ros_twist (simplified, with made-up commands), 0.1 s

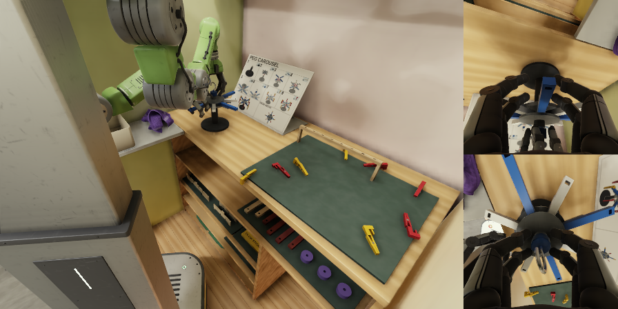R 559 -317 169, 0 -1 -100, 40 -91 1, 29, tips 19 -22 147, 18 23 147, -18 22 146, -18 -23 146. L 486 -247 119, 32 -30 -90, 68 73 0, 38, tips 18 27 147, 18 -27 147, -18 -27 147, -18 27 147. Base. Camera -445 -316 558, 80 -7 -60, -8 -100 0

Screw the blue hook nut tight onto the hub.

right_twist: {linear: {x: -0.003, y: 0.002, z: 0.004}, angular: {x: 0.03, y: 0.04, z: 0.33}}
right_gripper: {position: 0.028}
right_thumb: {thumb_x: 0.000, thumb_y: 0.000, thumb_z: 0.000}
right_index: {index_x: 0.000, index_y: 0.000, index_z: 0.000}
right_middle: {middle_x: 0.000, middle_y: 0.000, middle_z: 0.000}
right_ring: {ring_x: 0.000, ring_y: 0.000, ring_z: 0.000}
left_twist: {linear: {x: 0.000, y: 0.000, z: 0.000}, angular: {x: 0.00, y: 0.00, z: 0.00}}
left_gripper: {position: 0.038}
left_thumb: {thumb_x: 0.000, thumb_y: 0.000, thumb_z: 0.000}
left_index: {index_x: 0.000, index_y: 0.000, index_z: 0.000}
left_middle: {middle_x: 0.000, middle_y: 0.000, middle_z: 0.000}
left_ring: {ring_x: 0.000, ring_y: 0.000, ring_z: 0.000}
cmd_vel: {linear: {x: 0.000, y: 0.000}, angular: {z: 0.00}}
